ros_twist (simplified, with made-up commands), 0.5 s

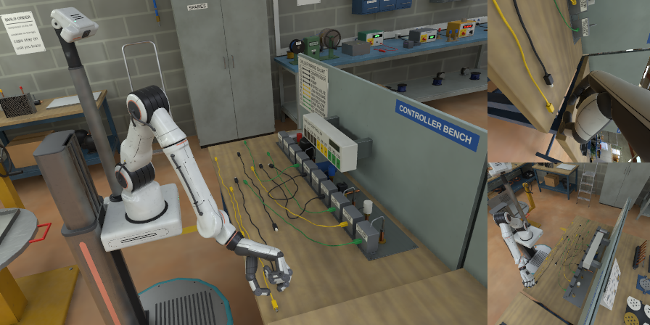R 441 -475 60, 3 -68 -73, 100 3 1, 7, tips 25 46 155, 25 88 156, 9 62 105, -14 57 93, -30 56 84. Base. Camera 278 -1170 912, 15 87 -47, 97 -22 -11

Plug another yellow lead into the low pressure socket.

twist: {linear: {x: 0.002, y: -0.008, z: -0.065}, angular: {x: -0.26, y: 0.01, z: -0.09}}
gripper: {position: 0.008}
thumb: {thumb_x: 0.000, thumb_y: 0.000, thumb_z: 0.000}
index: {index_x: 0.000, index_y: 0.000, index_z: 0.000}
middle: {middle_x: 0.000, middle_y: 0.000, middle_z: 0.000}
ring: {ring_x: 0.000, ring_y: 0.000, ring_z: 0.000}
little: {little_x: 0.000, little_y: 0.000, little_z: 0.000}
cmd_vel: {linear: {x: 0.000, y: 0.000}, angular: {z: 0.000}}
